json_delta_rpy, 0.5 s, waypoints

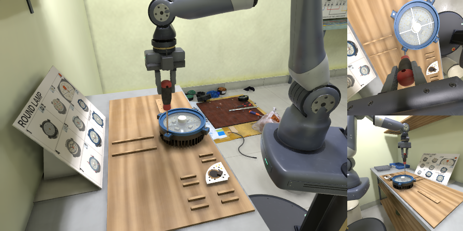R 515 66 246, 0 0 -100, -93 -37 0, 31. Camera 384 696 545, 15 -84 -52, -99 -16 -2

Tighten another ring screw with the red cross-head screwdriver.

{"arm": {"position": {"x": 1.6, "y": 0.7, "z": -1.5}, "rotation": {"roll": -0.1, "pitch": -0.1, "yaw": -36.0}, "grip": 0.20}}
